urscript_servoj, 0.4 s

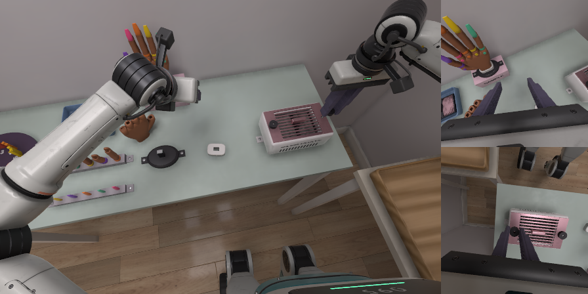R joints 91 26 -78 77 -92 102 -134, 537 -145 136, -1 0 -100, -8 100 0, 25. L joints 101 58 -91 104 -103 69 37, 591 268 181, 55 -11 -83, -19 -98 0, 70. Torso joints 299. Camera 214 187 642, 42 -2 -91, -7 -100 -2
servoj([1.5823, 0.4551, -1.3575, 1.3445, -1.6044, 1.7869, -2.3374]) # right
rq_move(206) # right
servoj([1.7564, 1.0200, -1.5817, 1.8109, -1.7907, 1.2017, 0.6518]) # left
rq_move(116) # left
set_torso([0.299])

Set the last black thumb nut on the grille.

servoj([1.5595, 0.4457, -1.3765, 1.3059, -1.6297, 1.7481, -2.6929]) # right
rq_move(255) # right
servoj([1.7563, 1.0209, -1.5815, 1.8114, -1.7902, 1.2013, 0.6514]) # left
